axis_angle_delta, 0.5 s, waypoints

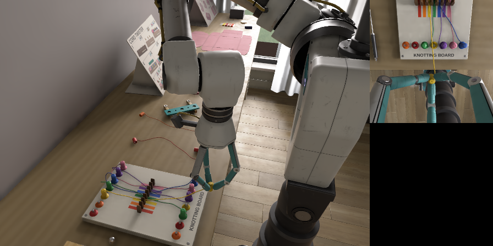R 213 62 137, 0 0 -100, -43 -90 0, 8, tips 0 -10 198, 9 6 199, -9 5 199. Base. Camera 114 502 645, 28 -76 -59, -93 -36 1

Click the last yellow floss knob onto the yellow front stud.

position: 4.9 -1.0 -3.0; rotation: -0.97 -0.16 0.17 0.2; gripper: 0.7; thumb: 0.0 1.4 -0.5; index: -2.0 -1.1 -0.9; middle: 2.0 -1.2 -0.9
base: 0.0 0.0 0.0
